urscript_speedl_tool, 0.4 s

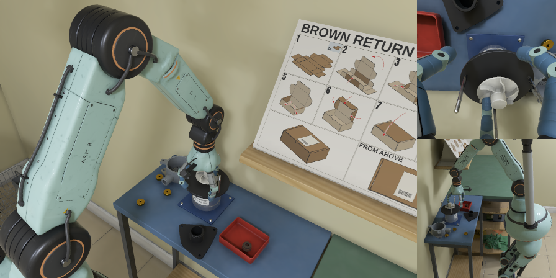R 9 698 712, 0 100 1, -45 -1 89, 96, tips 0 -52 147, 45 26 147, -55 33 146. Base. Camera 834, 2 59 80, 100 -4 0

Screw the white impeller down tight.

speedl(in_tool([0.000, 0.000, 0.000, 0.00, 0.00, 0.00]), a=5)
rq_move(114)
set_thumb([0.000, 0.000, 0.000])
set_index([0.000, 0.000, 0.000])
set_middle([0.018, -0.013, -0.003])
set_base([0.000, 0.000, 0.000])
